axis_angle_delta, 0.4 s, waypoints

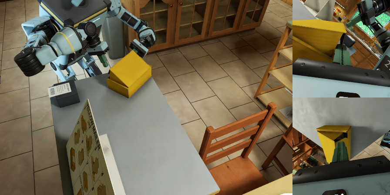R 426 -158 160, 35 7 -93, -91 -19 -36, 0. L 429 36 100, 4 -100 0, -91 -4 41, 2. Base. Camera 1200 -835 946, -41 56 -72, 81 59 -1

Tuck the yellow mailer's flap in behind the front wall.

right position: -1.9 6.7 -2.3; rotation: -0.05 0.10 -0.99 8.7
left position: -1.3 0.0 1.5; rotation: -0.02 1.00 -0.03 23.5; gripper: 0.0
base: 0.0 0.0 0.0
